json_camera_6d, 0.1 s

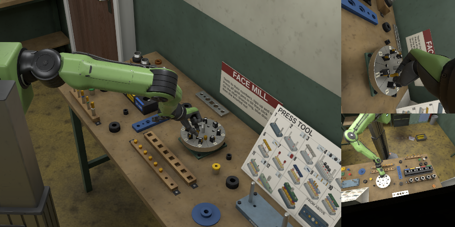R 106 70 1781, 49 77 41, 34 -60 73, 3, tips 15 33 124, 16 58 126, 7 45 64, -10 42 57. Base. Camera 2063, -1 -78 -62
{"arm": {"position": [0.106, 0.070, 1.781], "rotation": [-0.804, 0.219, 0.553, 0.338, -0.596, 0.728], "gripper": 0.003, "thumb": [0.015, 0.033, 0.124], "index": [0.016, 0.058, 0.126], "middle": [0.007, 0.045, 0.064], "ring": [-0.010, 0.042, 0.057]}, "base": [0.000, 0.000, 0.000]}

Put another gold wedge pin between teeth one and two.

{"arm": {"position": [0.107, 0.074, 1.784], "rotation": [-0.816, 0.205, 0.541, 0.330, -0.603, 0.726], "gripper": 0.000, "thumb": [0.016, 0.041, 0.122], "index": [0.017, 0.049, 0.124], "middle": [0.007, 0.044, 0.064], "ring": [-0.010, 0.042, 0.057]}, "base": [0.000, 0.000, 0.000]}
